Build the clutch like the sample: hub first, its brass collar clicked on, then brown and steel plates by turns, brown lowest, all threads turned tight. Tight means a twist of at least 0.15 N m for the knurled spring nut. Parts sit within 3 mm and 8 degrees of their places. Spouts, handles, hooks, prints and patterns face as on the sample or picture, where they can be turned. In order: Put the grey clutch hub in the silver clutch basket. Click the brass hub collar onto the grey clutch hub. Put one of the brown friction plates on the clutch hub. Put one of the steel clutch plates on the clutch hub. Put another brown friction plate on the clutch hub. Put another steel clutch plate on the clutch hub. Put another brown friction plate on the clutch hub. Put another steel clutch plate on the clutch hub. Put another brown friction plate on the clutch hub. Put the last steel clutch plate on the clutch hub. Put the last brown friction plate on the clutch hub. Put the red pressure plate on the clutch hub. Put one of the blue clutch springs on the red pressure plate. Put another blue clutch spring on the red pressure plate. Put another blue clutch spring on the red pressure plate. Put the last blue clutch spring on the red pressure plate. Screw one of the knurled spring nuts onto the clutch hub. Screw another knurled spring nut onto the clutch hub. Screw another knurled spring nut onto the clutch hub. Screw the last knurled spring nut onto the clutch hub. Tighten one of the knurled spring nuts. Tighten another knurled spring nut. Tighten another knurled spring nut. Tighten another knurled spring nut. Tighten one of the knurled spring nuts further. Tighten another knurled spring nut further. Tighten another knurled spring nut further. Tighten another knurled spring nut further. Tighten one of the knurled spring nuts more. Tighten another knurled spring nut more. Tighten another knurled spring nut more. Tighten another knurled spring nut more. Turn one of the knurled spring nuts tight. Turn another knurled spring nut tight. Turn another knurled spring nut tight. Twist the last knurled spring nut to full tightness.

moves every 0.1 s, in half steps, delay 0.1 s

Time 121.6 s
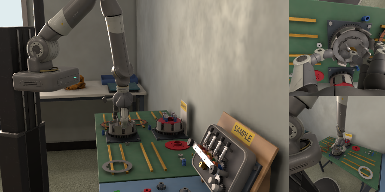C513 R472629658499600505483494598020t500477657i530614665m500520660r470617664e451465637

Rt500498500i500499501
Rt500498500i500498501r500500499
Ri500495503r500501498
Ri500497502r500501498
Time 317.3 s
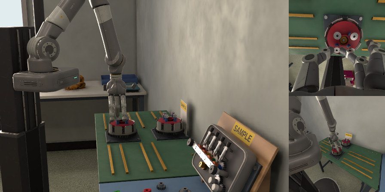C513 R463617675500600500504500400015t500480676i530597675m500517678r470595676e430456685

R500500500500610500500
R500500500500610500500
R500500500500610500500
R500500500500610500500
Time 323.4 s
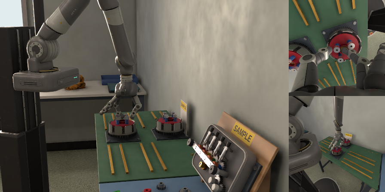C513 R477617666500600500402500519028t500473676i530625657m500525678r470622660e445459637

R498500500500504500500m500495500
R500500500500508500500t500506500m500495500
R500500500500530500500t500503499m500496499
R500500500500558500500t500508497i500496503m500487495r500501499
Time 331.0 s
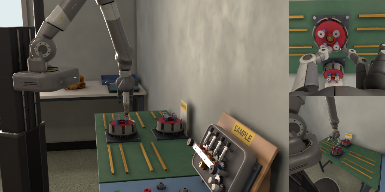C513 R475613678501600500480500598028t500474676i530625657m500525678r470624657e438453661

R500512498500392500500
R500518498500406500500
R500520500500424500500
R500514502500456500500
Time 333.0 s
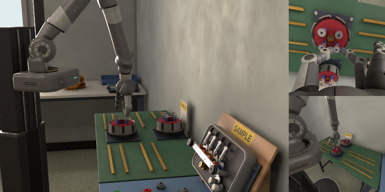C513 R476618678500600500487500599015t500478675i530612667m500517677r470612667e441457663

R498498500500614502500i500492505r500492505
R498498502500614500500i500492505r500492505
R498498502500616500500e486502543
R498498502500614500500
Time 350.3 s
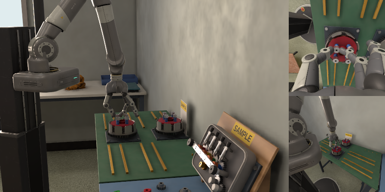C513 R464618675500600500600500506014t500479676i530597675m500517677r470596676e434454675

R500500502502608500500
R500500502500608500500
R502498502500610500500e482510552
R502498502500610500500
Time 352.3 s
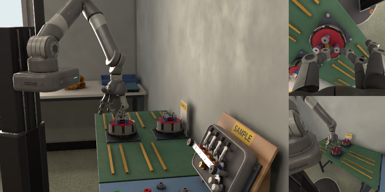C513 R464618676500600500425500566014t500480676i530595676m500517678r470595676e415474719

hold
hold
R498500500500502500500t500512496m500482493
R498498500500506500500t500505498m500492497
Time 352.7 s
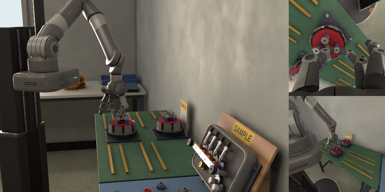C513 R464618676501600500426500567014t500480676i530595676m500517678r470595676e415474719

R498498500500506500500t500499500m500501500
R498498498500504500500t500498500m500502500
R498494498t500498500m500503500
R498490500500494500500t500497500m500504500
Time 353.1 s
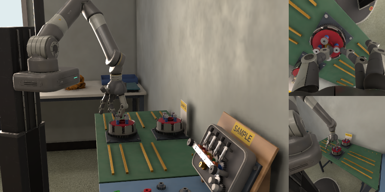C513 R464617676500600500429500570019t500477676i530595676m500519678r470595676e415474719

R500488500500468500500t500494500i500512494m500506500r500512494
R500486500500440500500t500496500i500519489r500520489
R500486498500416500500i500519488
R500488498498398500500i500516489r500514490
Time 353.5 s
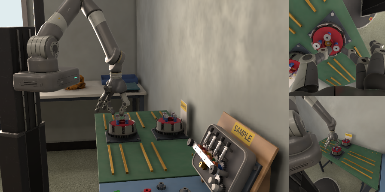C513 R464615676500600500410500543029t500472676i530608669m500525678r470609669e414470716

R502492498498392500500i500511492m500501500r500512491
R504498498500392500500i500508494
R506500496500390500500i500505496r500506495
R507500493500388500500t500501500m500499500
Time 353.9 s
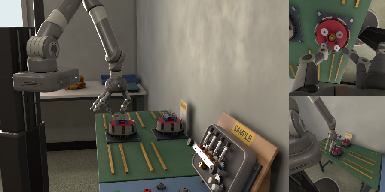C513 R464614675500600500407500462030t500472676i530623658m500526678r470623659e418462705

R509498493500386500500i500501499
R511498493500386500500
R513500491500386500500
R513500489500388500500
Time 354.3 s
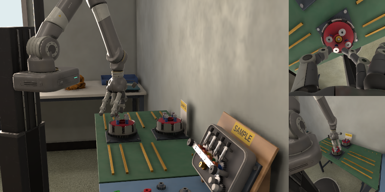C513 R466613674500600500471500404029t500473676i530623658m500525678r470624657e424456693

R515500489500388500500i500502498
R517498489500386500500
R517498489500388500500
R517500489500388500500
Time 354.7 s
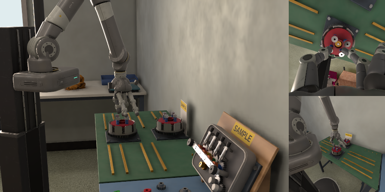C513 R469613672500600500546500411029t500473676i530623659m500525678r470625657e430454681

R517500489500386500500
R515500489500386500500e517498464
R513500489500388500500e515500465
R513500491498388500500e515500459
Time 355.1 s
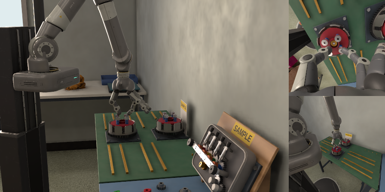C513 R473613669500600500600500491029t500473676i530623659m500525678r470625657e434453671

R513498491500386500500e514500457
R511498491500386500500e513500459
R509500491500388500500
R507500493500388500500
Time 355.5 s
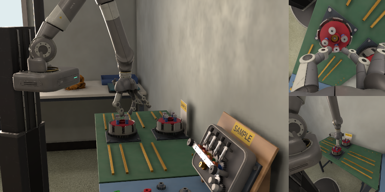C513 R476613667500600500570500571029t500473676i530623659m500525678r470625657e437453662

R506500496500388500500
R504500498500386500500
R502500498500386500500
R500500498500388500500
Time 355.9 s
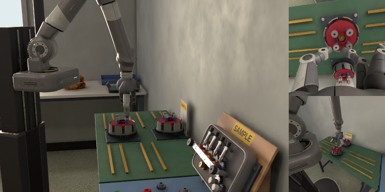C513 R477613666500600500489500599029t500473676i530623659m500525678r470625657e439454653

R498506500500388500500
R498512500500388498500
R500518500500402500500e516514481
R500520500500424500500e519516488
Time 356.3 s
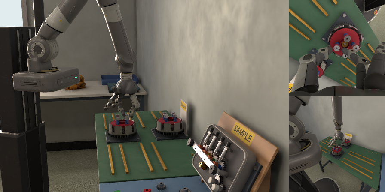C513 R477615666500600500417500556029t500473676i530623659m500525678r470625657e442455644

R500514500500456500500
R500506500500484500500
hold
hold
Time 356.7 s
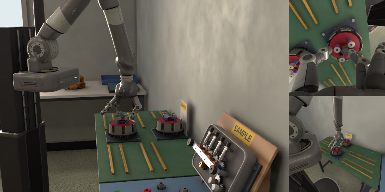C513 R477618666500600500405500530029t500473676i530623659m500525678r470625657e445458642

Rt500503500i500502498m500498500
R498500498500504500500t500506500m500490500
Rm500495500
R498498500500508500500t500506500m500495500
R500498500500530500500t500502499m500498499
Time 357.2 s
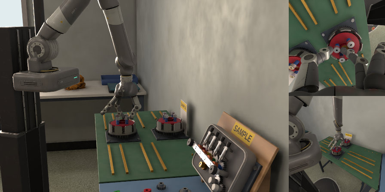C513 R477618666500600500405500532020t500477676i530622659m500520678r470625657e445458643

R500500500500556500500t500508497i500501499m500488496r500497503
R500500500500582500500t500514494i500497502m500478491r500494505
R500500502500602500500t500518492i500493505m500473487r500493506
R500500500500610500500i500492506m500474488r500492506
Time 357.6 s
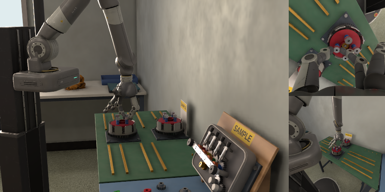C513 R477618666500600500426500567015t500479676i530620661m500517678r470622659e444457646

R500498500500610500500t500518492i500495503r500492506
R500498502500608500500t500518493i500498501r500492506
R500498502500608500500r500492505
R500498502500610500500i500503498r500492505
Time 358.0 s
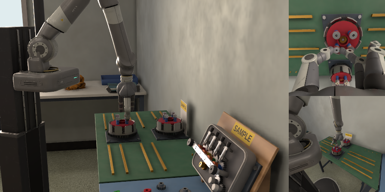C513 R477618666500600500502500600014t500479675i530605672m500517677r470612666e443457654

R500498502500610500500r500492505
R500498502500608500500r500492505e491500541
R500498502500608500500r500492504
R500498502500608500500
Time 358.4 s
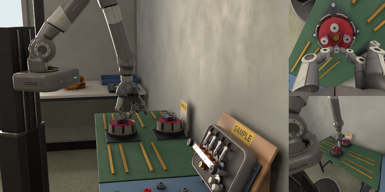C513 R477618666500600500569500572014t500479676i530605673m500516677r470604672e442456662

R500498502500608500500i500503498r500496502
R500498502500608500500r500497501
R500498504500610500500
R500498504500610500500
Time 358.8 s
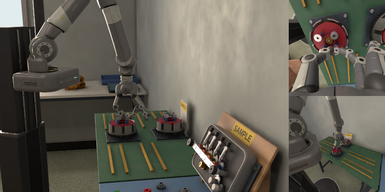C513 R477618665500600500599500485014t500479676i530605672m500517677r470596676e440457670

R500498502500608498500e488508547
R500500502500608498500
R500500502500610500500
R502498502502610500500
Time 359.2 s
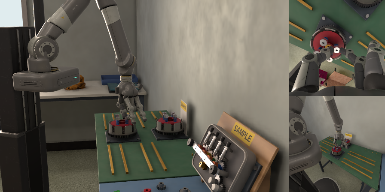C513 R477618665500600500554500416014t500479676i530605672m500517677r470595676e438459680

R502500502500610500500
R502500502500608500500
R502500502500608500500
R502500500500610500500
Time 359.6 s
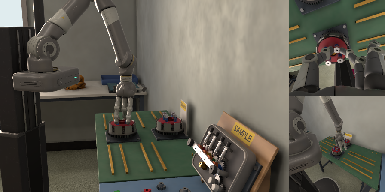C513 R477618666500600500472500404014t500480676i530605672m500517678r470595676e435463691

R500500500500610500500e481532560
R500500500500608500500
R500500500500608500500
R500500500500610500500
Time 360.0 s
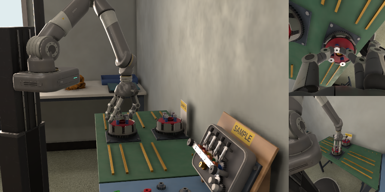C513 R477618666500600500409500458014t500480676i530605672m500517678r470595676e432469703

R500500500500610500500
R500500500500608500500
R498500500500604500500
R498500500500588500500
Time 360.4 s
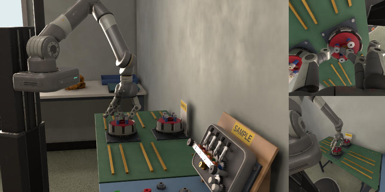C513 R477618666500600500408500540014t500480676i530605672m500517678r470595676e428477714

R498500500500570500500
R498500500500542500500
hold
hold
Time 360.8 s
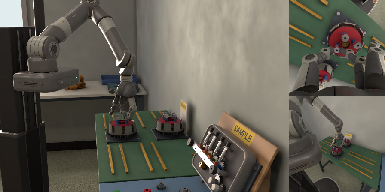C513 R477618666500600500442500581014t500480676i530605672m500517677r470595676e426483720

R498498500500502500500t500514494m500479491
R498498500500506500500t500506498i500501499m500492497
R498498500500506500500t500499500i500501500m500501500
R498498500500504500500t500498500m500502500
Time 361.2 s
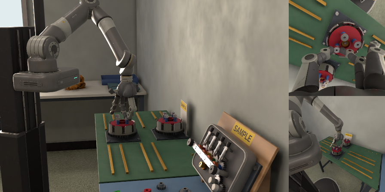C513 R477618666500600500444500583015t500479676i530604673m500517678r470595676e426483720

R498494500500500500500t500497500i500502499m500503500
R498490500500492500500t500497500i500501500m500504500
R500488500500468500500t500495499i500509494m500506500r500513493
R500486498500440500500t500496500i500513490m500505500r500520489
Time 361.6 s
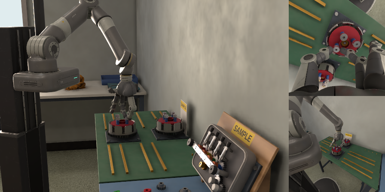C513 R477617666500600500444500583022t500476676i530606672m500521678r470595676e425482720

R500486498498414500500i500510492r500520488
R500486498500398500500i500505496m500502500r500516489
R500492500500394500500i500511491r500511492
R502498500500392500500i500513489r500507494
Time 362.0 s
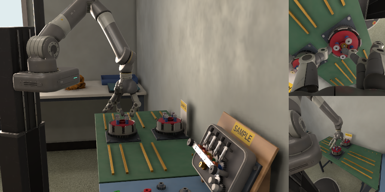C513 R477614666500600500406500535030t500472676i530613667m500525678r470617663e426473712

R500500504500388500500i500510491r500503497
R500498506500386500500t500501500m500499500
R499498508500386500500t500503499i500503497m500496499
R499500510500386500500t500501500m500499500
